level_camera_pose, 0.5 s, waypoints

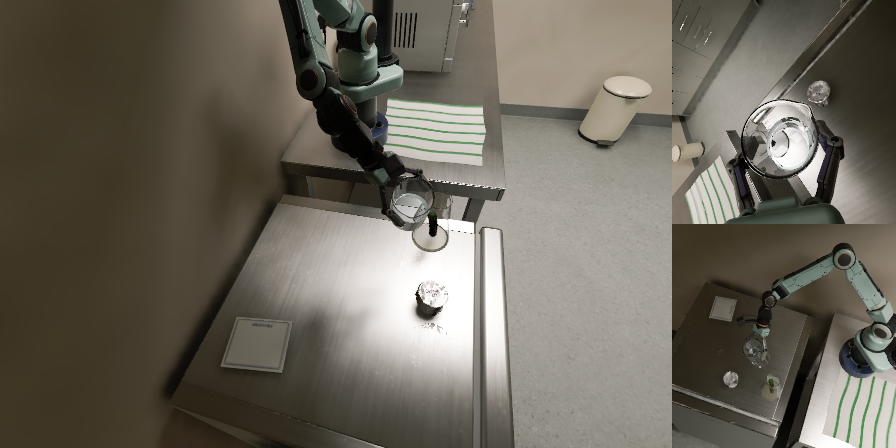R 102 412 394, 59 79 -17, -64 34 -69, 69. Camera 621, -6 76 65, 100 7 0
R525603349559579483436534431069

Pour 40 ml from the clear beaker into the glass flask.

R533603378559578523460552425061
